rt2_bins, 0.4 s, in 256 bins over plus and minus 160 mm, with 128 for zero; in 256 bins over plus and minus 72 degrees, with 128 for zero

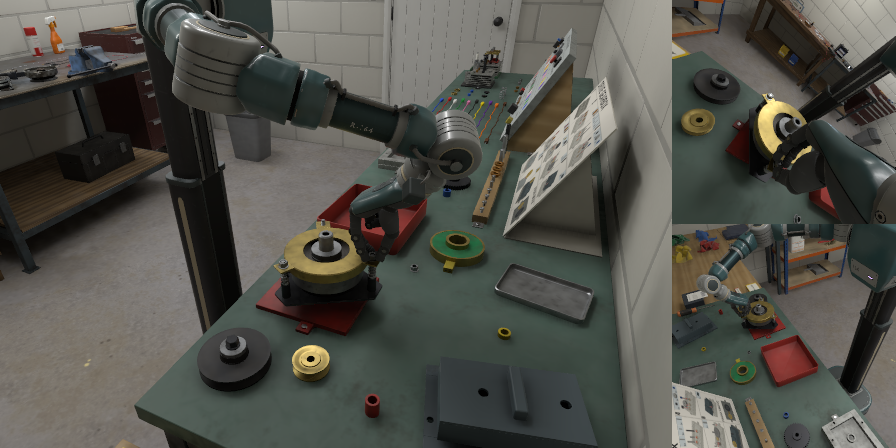R 506 -272 121, 0 2 -100, -100 4 0, 5, tips 15 35 125, 25 57 126, 6 55 125, -10 43 56, -22 42 51. Base. Camera 713 -848 534, -37 78 -51, 91 42 -2

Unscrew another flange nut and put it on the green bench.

0 128 128 129 128 128 131 218 128 123 128 128 134 128 128 134 128 128 128 129 128 128 128 128 128 128
